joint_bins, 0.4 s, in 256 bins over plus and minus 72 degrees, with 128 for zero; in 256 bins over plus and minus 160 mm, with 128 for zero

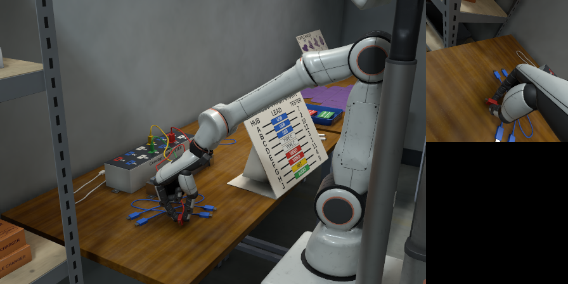R joints -11 -12 136 4 30 -27, 471 118 904, -11 -4 -99, 93 35 -11, 0, tips 21 47 176, 24 75 177, 9 62 98, -14 57 88, -30 57 79. Torso joints 434. Base. Camera -224 1035 1560, 50 -79 -36, -84 -54 1

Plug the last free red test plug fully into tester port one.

128 127 128 127 130 128 0 126 127 128 128 126 128 128 128 124 128 129 124 127 129 125 128 128 128 128
